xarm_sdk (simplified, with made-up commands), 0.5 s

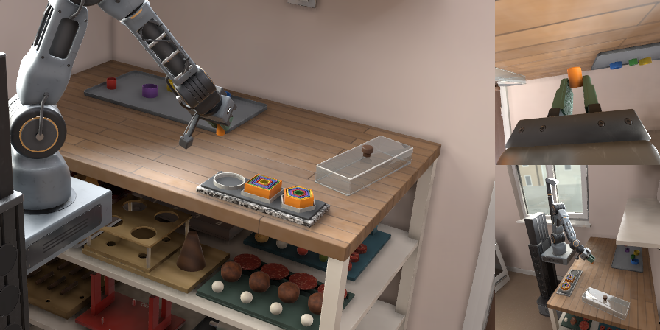R 466 -203 106, 75 5 -67, -5 100 1, 20. Base. Camera -1087 -1094 827, 80 42 -42, 49 -87 7
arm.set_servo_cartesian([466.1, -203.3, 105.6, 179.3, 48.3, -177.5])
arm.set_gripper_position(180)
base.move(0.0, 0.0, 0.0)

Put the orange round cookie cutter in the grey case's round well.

arm.set_servo_cartesian([369.9, -281.0, 103.8, 179.2, 48.4, -179.4])
arm.set_gripper_position(127)
base.move(0.1, 0.0, 0.0)
